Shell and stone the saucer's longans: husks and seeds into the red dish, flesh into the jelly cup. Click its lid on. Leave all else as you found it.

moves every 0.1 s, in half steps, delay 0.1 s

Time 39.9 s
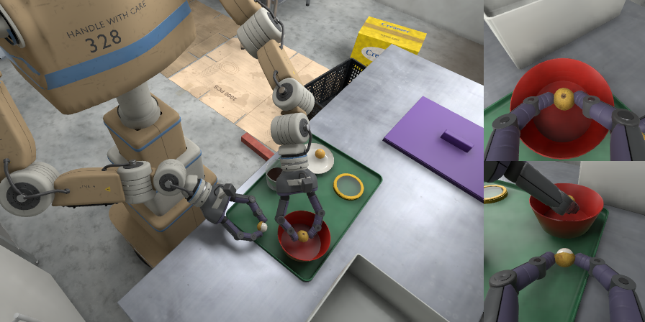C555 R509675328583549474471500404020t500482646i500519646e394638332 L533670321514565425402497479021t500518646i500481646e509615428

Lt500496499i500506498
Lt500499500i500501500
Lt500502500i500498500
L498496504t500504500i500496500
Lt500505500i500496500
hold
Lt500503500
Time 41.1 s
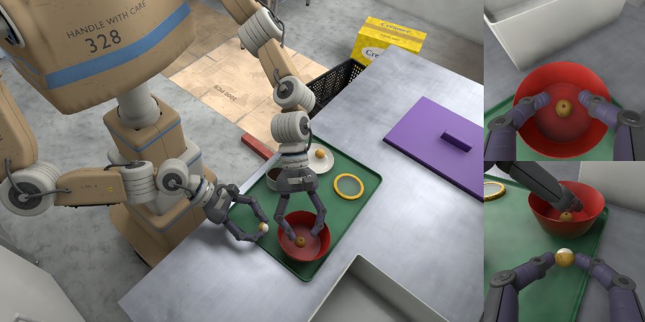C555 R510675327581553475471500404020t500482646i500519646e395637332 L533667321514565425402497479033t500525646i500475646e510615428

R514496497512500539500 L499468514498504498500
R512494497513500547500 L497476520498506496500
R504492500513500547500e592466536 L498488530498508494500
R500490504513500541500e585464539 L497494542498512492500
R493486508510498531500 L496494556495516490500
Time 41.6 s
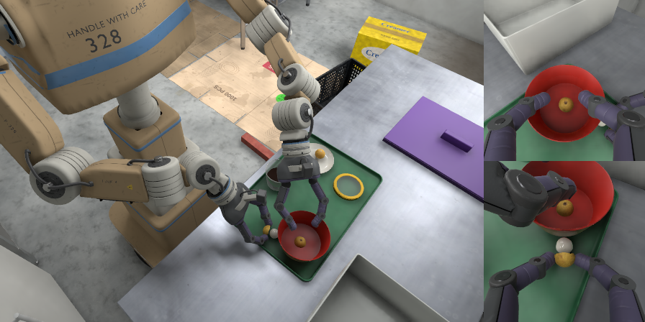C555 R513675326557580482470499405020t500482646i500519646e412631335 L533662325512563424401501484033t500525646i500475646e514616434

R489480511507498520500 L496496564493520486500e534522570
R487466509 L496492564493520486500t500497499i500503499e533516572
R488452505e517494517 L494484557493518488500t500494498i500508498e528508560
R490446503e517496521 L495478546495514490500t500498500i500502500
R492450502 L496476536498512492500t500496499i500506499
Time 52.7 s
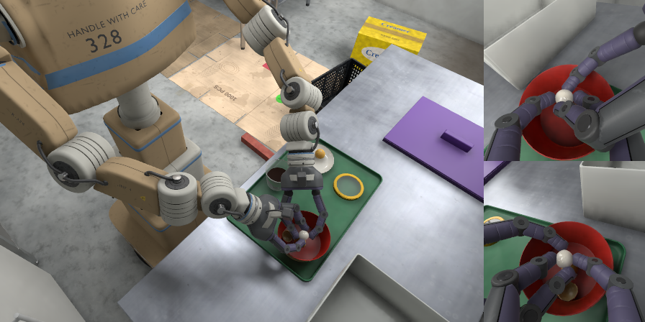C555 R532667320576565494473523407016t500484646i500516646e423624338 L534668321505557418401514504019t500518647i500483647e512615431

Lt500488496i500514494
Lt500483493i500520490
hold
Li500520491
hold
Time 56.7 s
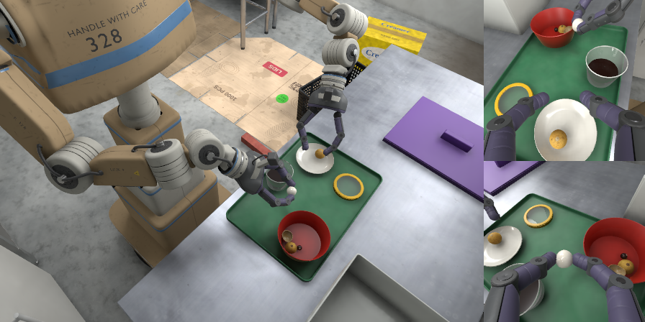C555 R525658346578563499489512401016t500484646i500516646e415633342 L547660376477566428406504534036t500527646i500474647e534611472

R475498582490484497500i500489496e489514509 L517508553506512504500
R481498555492488499500i500490497 L510504535504508502500
R490498525t500503499i500494498 L503500518
Ri500495498 L496498506502502502500
hold
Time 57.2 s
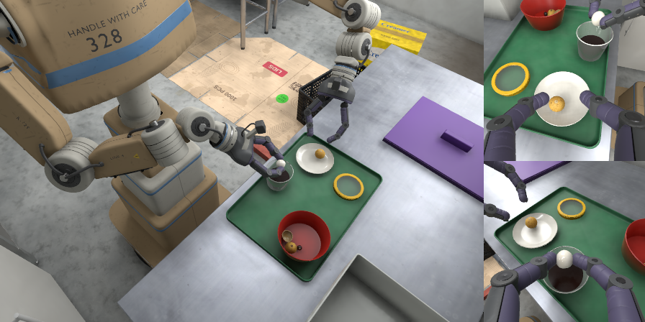C555 R521658361579562502499505400016t500484646i500516646e412637345 L551662387470567433409501541036t500527646i500474647e536606474

hold
hold
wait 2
R498496498 L496498496
hold
hold
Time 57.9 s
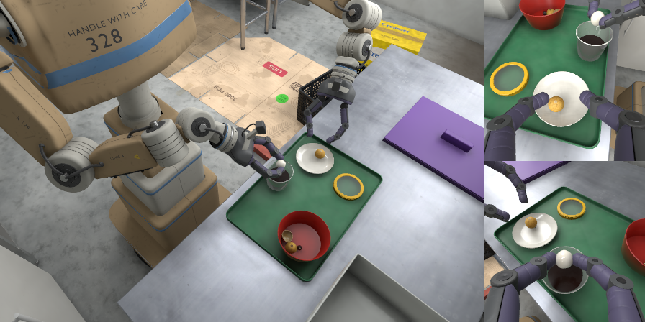C555 R521658361579562502499505400016t500483646i500516646e412637345 L551662386469568433409500542036t500527646i500474647e536606473

L496496500500500498500
hold
R496498500
R498506500
R502518500
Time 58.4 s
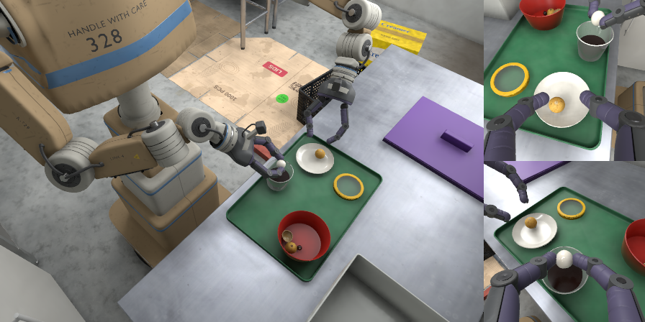C555 R521658361579562502499505400016t500483646i500516646e412637345 L551662386470568433409500542036t500527646i500474647e536606473

R506524502
R506526502500500498500
R502518502
L494496500
hold
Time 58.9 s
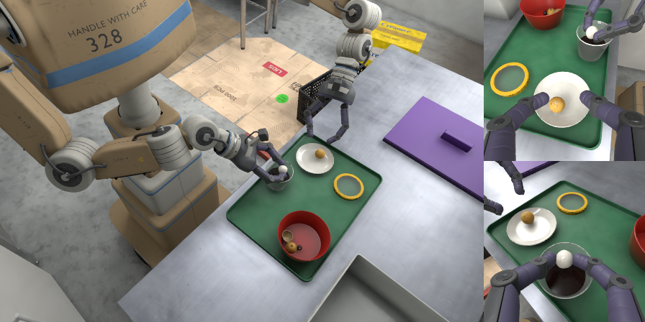C555 R523665361579561503499505400016t500483646i500516646e412637345 L551662386470568433409500542036t500527646i500474647e536606473

hold
Rt500503499
Rt500501500i500498500
Rt500499500i500501500
Rt500497500i500503500
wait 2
Rt500499500
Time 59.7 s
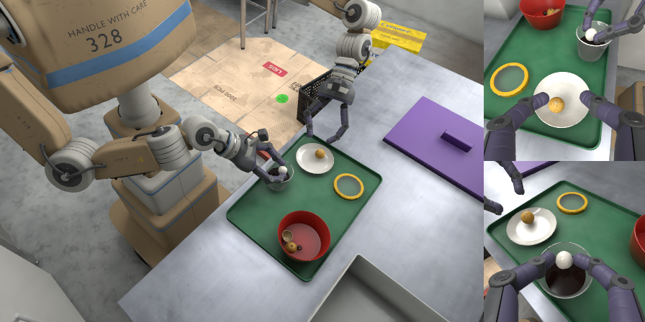C555 R523665361579561502499505400021t500481646i500518646e412637345 L550662386470568433409500542036t500527646i500474647e536606473

R496486498t500499500i500501500
R496472496502500496500t500497500i500503500 L496498500
R491464489503496488500t500493500i500508500 L498500502
R485466477503494480500t500493500 L500500504
R478474463506490470500 L502502504
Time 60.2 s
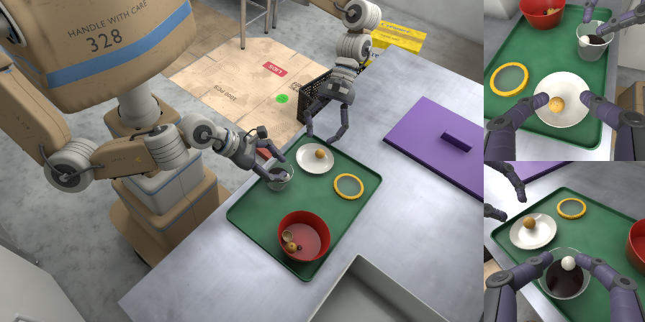C555 R523660360581558504500506400028t500477646i500522646e410638345 L551662386470568433409500542036t500527646i500474647e536606472

R473488454507488459500e430516466 L504504506
R471498448507486453500 L506506508
R468500444509486449500 L509506509
R469500446509486449500 L508506507
R471500448509486449500 L508506507
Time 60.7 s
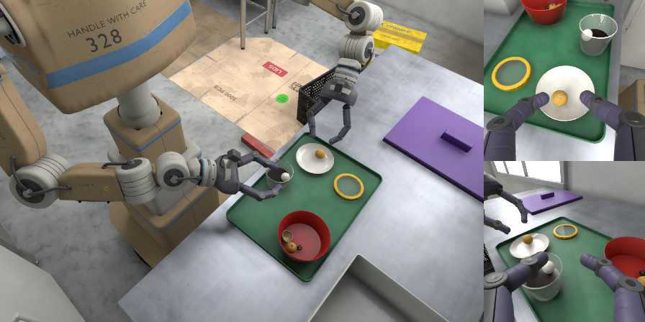C555 R517657349595527516514510401038t500472646i500527646e394642338 L553664387470568433409500542036t500527646i500474647e536605471

R475500453507490457500 L506504508
R478502461506492466500 L502502506
R485498477503494478500 L500502504
hold
hold
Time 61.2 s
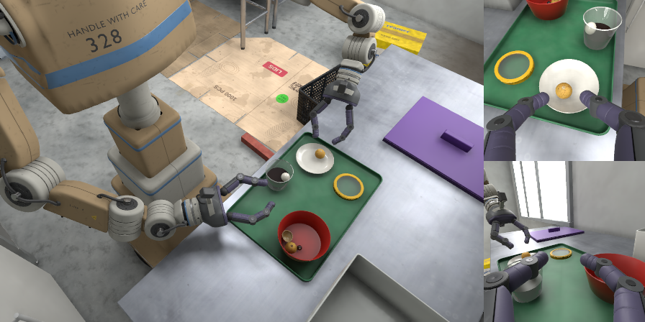C555 R512657338597494525526509404038t500472646i500527646e391642336 L556666389469568433409500542036t500527646i500474647e536604469

hold
hold
hold
R500494496495496508500 L492502497502502500500
R501488492491490517500 L489510491506502498500
R503484484486486525500 L487516485508502496500
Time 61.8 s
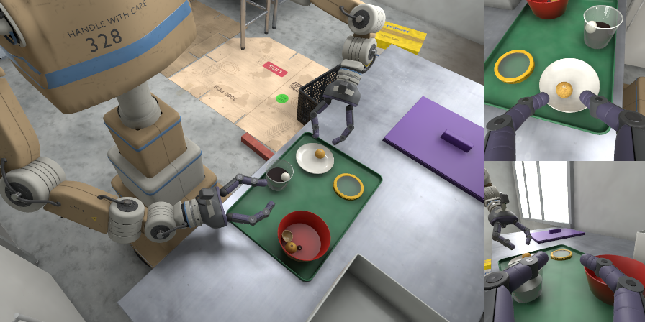C555 R512656338596495527527508404038t500472646i500527646e391641335 L556667389469568434409500542036t500527646i500474647e536604468

R505482484482484529500 L487522481510504493500
R503484486484486527500 L487524481508504496500
R501486490489488521500 L487520483506502498500
R500490494493492512500 L487516489504500498500
R498494498496496506500 L490510493t500495500i500505500
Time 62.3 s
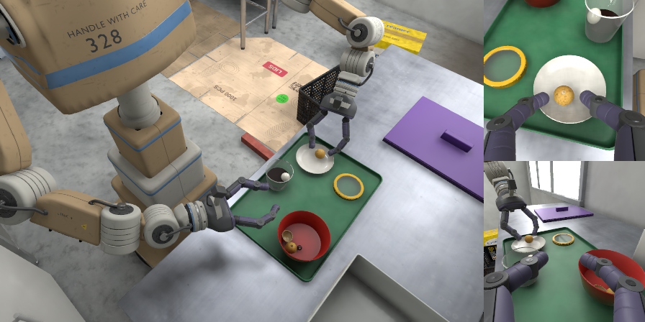C555 R513654335591519537537503407038t500472646i500527646e395631324 L554673384470573439411500545036t500527646i500474647e535604459

hold
L492498500t500495500i500505500
Lt500495500i500505500
L494496502t500495500i500505500
Lt500495500i500505500
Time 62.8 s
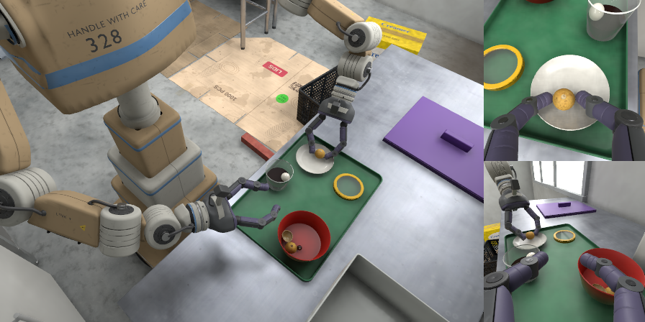C555 R513654335590522538539502408038t500472646i500527646e396629323 L553675383470574440410500545026t500521646i500479647e534605458

Lt500497499i500505498
Lt500493497i500512495
Lt500488495i500519492
Lt500487494i500519492
Lt500486495i500519493
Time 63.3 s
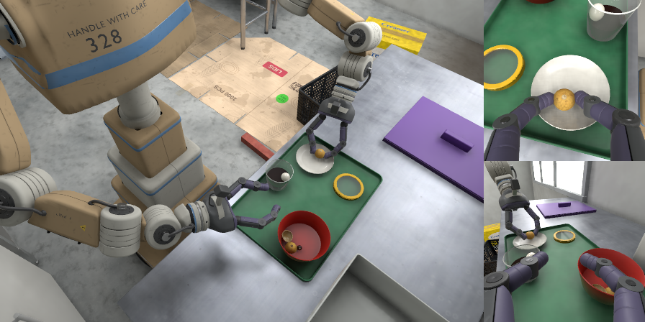C555 R514654335590522538539502408038t500472646i500527646e396629323 L553675383470574440410500545021t500519646i500482646e534604458

Lt500487495
hold
hold
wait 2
R496496502 L492496504
hold
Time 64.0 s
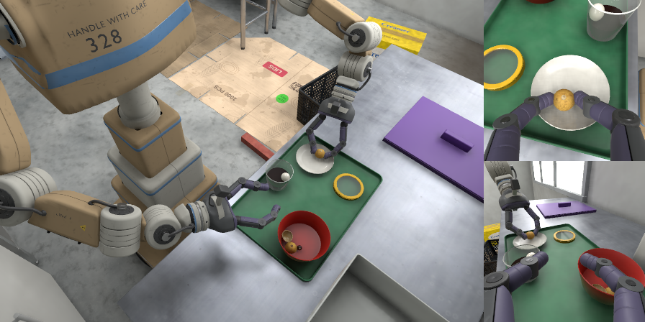C555 R514654335590522538539503408038t500472646i500527646e396629323 L553675383470574440410500545020t500518646i500482646e534604458

hold
hold
L492480499500498502500
R498498502 L490466493500496504500
R498498506 L481460481499488512500
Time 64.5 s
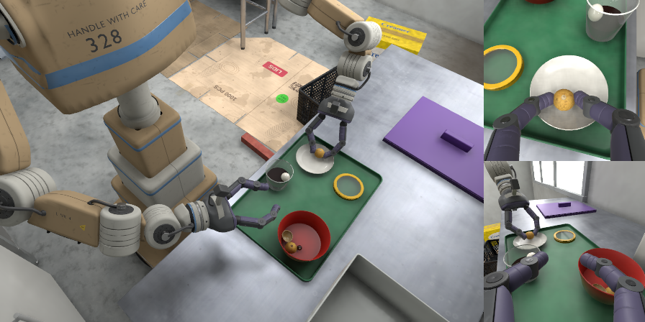C555 R513654335590522538539503408038t500472646i500527646e396629323 L552674383470574440410500544020t500518646i500482646e534605459

R500498508 L472458468495480522500
R500498508 L461464454494472534500
R500498508 L456470443493468543500
R501500510 L452474437493468547500
R501498510 L452476437495468546500
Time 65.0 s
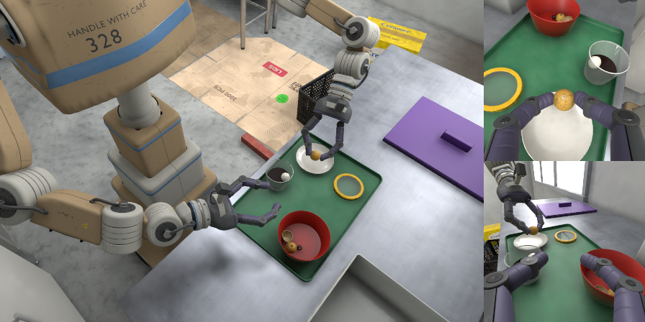C555 R514654336590522538539502408038t500472646i500527646e397630323 L546665372467564431406479526020t500518646i500482646e533608459

R501498510 L452476439495470548500
R501498510 L452476437495472550500
R501500510 L454478439495474548500
R501500510 L456478443495476546500
R500498508 L463480452497482540500
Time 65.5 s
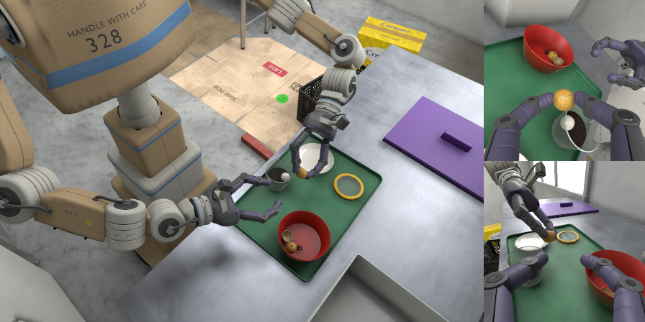C555 R515655338590522538539503408038t500472646i500527646e397631324 L535659355462545419420441504020t500518646i500482646e527615452

R500496506 L472484464498486530500
R500496504 L483488481497492516500
L490494497
hold
hold
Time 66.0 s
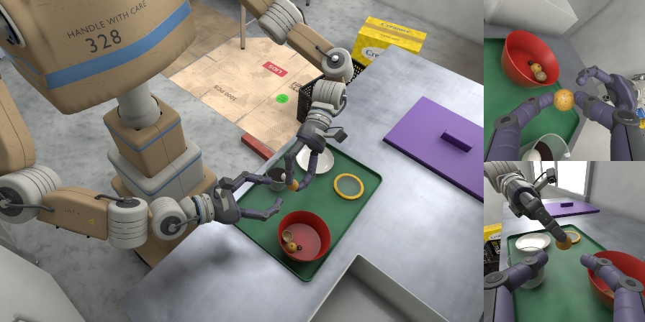C555 R516655339590522538539503408038t500472646i500527646e398631325 L529656346462535414435424498020t500518646i500482646e522618448

L496496504500500500500
hold
R502498506 Lt500484494i500523490
R513500509 Lt500484493i500524489
R523502515500502502500 Lt500483493i500525489
R531504518
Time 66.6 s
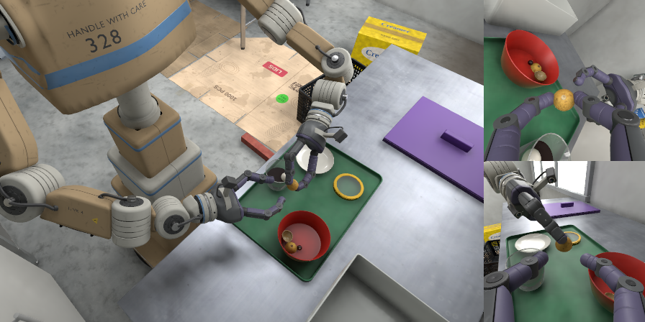C555 R518655340590522538539503408038t500472646i500527646e399631326 L529656346462535414435424498019t500518645i500482646e522619448

R531504518498500502500
R527504516498500502500
R521502513
R515502509
R508500505t500505500i500496500
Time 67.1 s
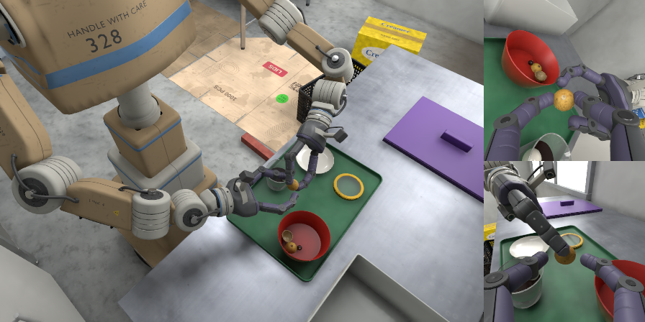C555 R525657344590524538538503408038t500472646i500527646e407629329 L529656346462535414435424498019t500518645i500482646e522619448

hold
Rt500505500i500496500
R496496500t500505500i500496500
Rt500505500i500496500
Rt500505500i500496500
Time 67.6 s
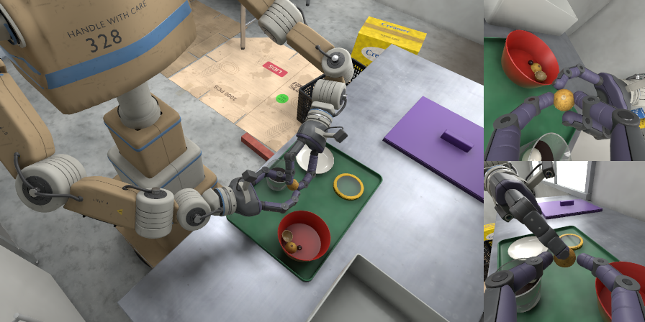C555 R526657345590524537538503408027t500479646i500522646e409629330 L529656347462535414435424498019t500518645i500482646e522619448

Rt500499500i500496500
Rt500501500i500500501
Rt500507497i500491497
Rt500515494i500482493
Rt500519492i500475488
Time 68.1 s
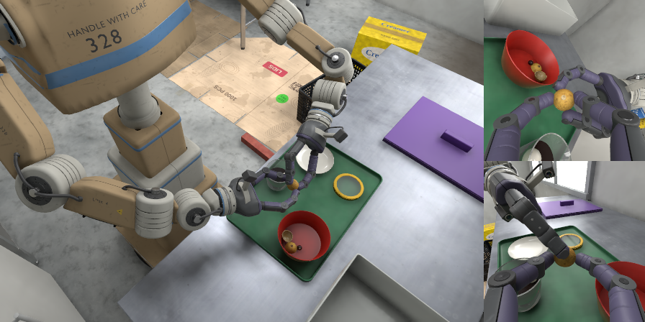C555 R526657345590524537538503408022t500481646i500519646e409629330 L529656346462535414435424498019t500518645i500482646e522619448

Rt500517493i500476489
hold
Ri500477491
hold
hold
